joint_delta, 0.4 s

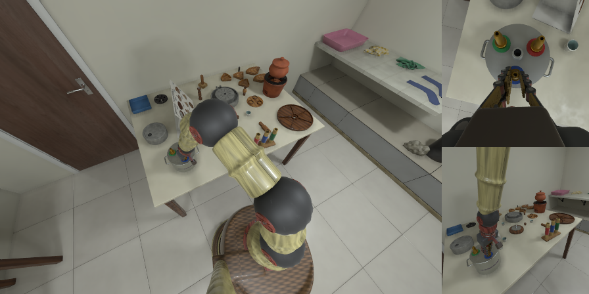R joints -35 22 40 91 -2 3 1, 552 363 950, 33 23 -92, 58 -81 1, 18. Torso joints 349. Camera 40 184 1826, 53 -6 -84, -11 -99 0

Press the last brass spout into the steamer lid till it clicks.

R500498507494477500522482 T499
